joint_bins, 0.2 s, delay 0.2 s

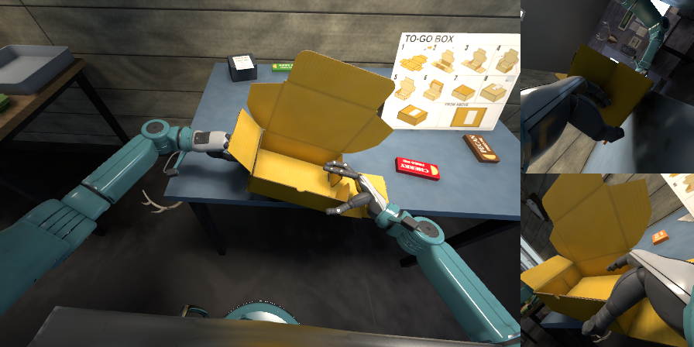R joints 1 34 -13 99 126 -32 -19, 453 -153 866, 9 98 -15, 99 -7 13, 96, tips 14 -19 118, 21 101 126, 14 118 119. L joints 45 30 -38 72 126 -66 -102, 523 79 893, 20 -72 -66, 17 69 -70, 52, tips 15 -11 124, 20 -76 124, 4 -80 125. Torso joints 280. Base. Head 4 54. Camera 150 7 1326, 59 4 -81, 7 -100 0

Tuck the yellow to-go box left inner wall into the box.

128 128 127 129 127 130 129 255 128 128 128 128 128 128 128 128 128 130 126 130 112 129 114 112 170 128 128 128 128 126 128 128 128 128 128 128 128 128 128 128
